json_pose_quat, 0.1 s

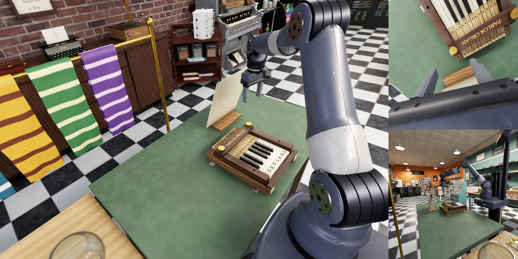R 487 -366 249, 0 0 -100, 24 97 0, 70. Base. Camera 100 379 712, 57 -55 -61, -73 -68 -6
{"arm": {"position": [0.487, -0.366, 0.249], "rotation": [0.000, -0.121, -0.993, 0.000], "gripper": 0.070}, "base": [0.000, 0.000, 0.000]}

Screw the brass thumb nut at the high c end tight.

{"arm": {"position": [0.487, -0.366, 0.260], "rotation": [0.002, -0.121, -0.993, -0.001]}}
